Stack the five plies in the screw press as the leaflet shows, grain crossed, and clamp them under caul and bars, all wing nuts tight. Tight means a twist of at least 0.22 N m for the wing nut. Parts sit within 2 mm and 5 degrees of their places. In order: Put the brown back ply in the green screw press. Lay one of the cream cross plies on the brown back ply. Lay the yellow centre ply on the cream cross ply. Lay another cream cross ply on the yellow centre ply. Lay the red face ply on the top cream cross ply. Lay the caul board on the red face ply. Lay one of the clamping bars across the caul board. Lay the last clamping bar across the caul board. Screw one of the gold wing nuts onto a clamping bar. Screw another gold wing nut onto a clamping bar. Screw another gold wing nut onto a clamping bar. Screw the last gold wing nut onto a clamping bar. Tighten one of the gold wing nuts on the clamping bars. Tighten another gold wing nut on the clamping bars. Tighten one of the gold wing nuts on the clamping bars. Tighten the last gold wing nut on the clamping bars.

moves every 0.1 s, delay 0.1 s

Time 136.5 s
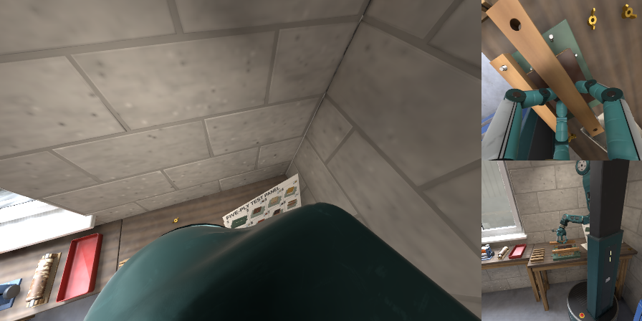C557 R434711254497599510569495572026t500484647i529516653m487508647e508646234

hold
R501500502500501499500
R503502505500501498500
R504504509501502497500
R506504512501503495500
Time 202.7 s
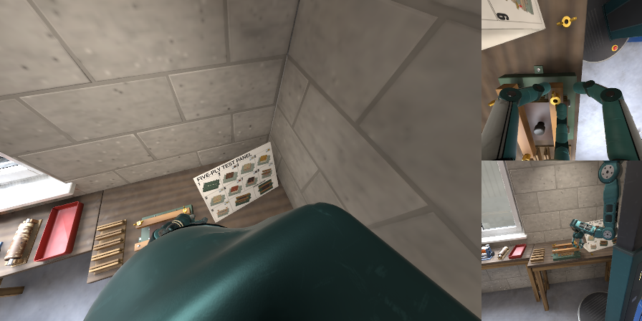C557 R439699284500600500474500403042t500470652i526515652m476514652e494648240

R499500515
R503500515
R508500513
R512500509m501499499
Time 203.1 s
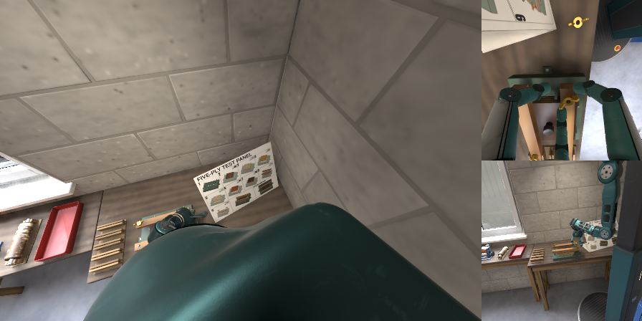C557 R441699290500600500474500403048t500470652i526515652m468518654e493648240

R515500504m503498499
R515500498m505497499
R515501493m507496498
R511501488m508495498
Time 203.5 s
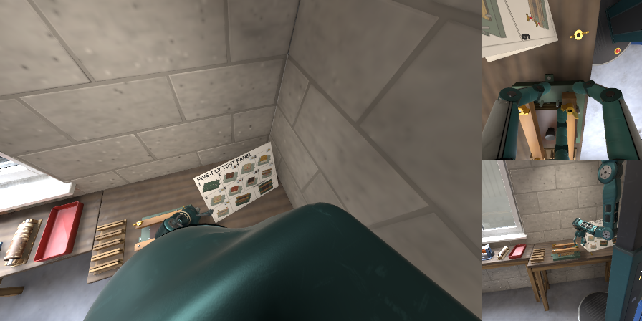C557 R446698290499600501473500404048t500470652i526515652m468519654e497648237

R508501483m509495498
R503501479m507496498
R498501482m505497499
R493501485m502499500
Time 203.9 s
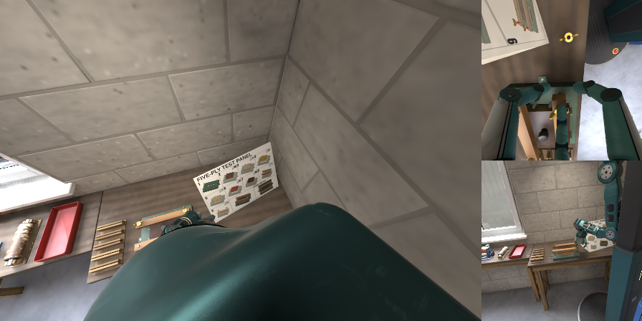C557 R447699284499600500473500404040t500470652i526515652m478513651e500648236

R488501490
R484501496m496503502
R483501501m494504502
R486501507m492505503
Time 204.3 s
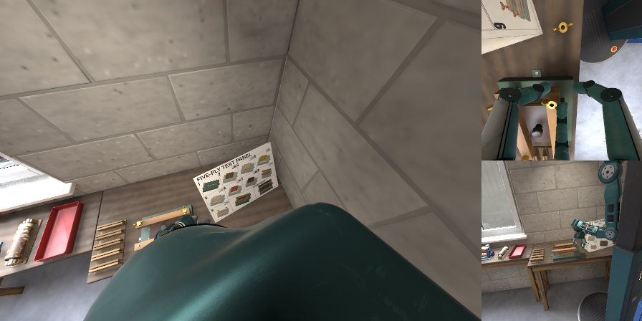C557 R442699282500600500474500404038t500470652i526515652m481511650e497648238

R489501511m491505503
R494501514m492505503
R499500514m493504502
R501500510
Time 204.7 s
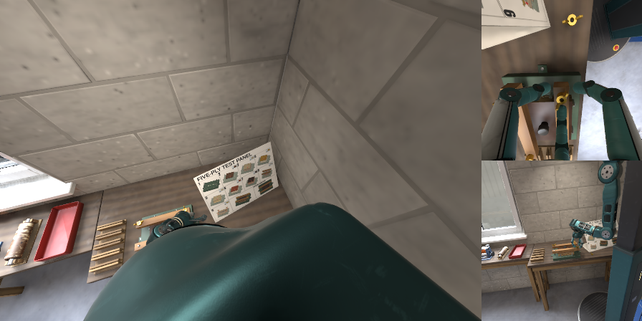C557 R439699287500600500474500403046t500470652i526515652m471517654e493648240

hold
R500500501m501500499
Rm502499499
R500499500m503498499
R500496500m504498499
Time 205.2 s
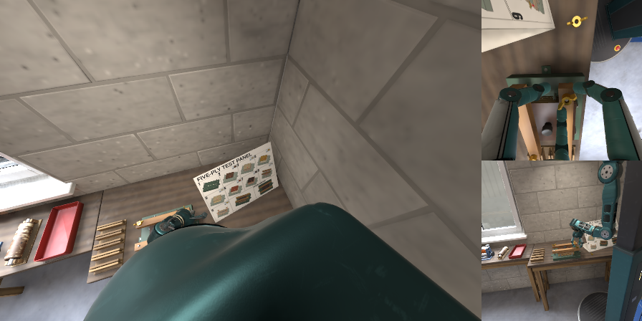C557 R439699288500600500474500403047t500470652i526515652m469518654e493648240

R501491500m505497499
R505485500501503500500
R511483499501506501500m505497498
R523492497501514502500m502499499
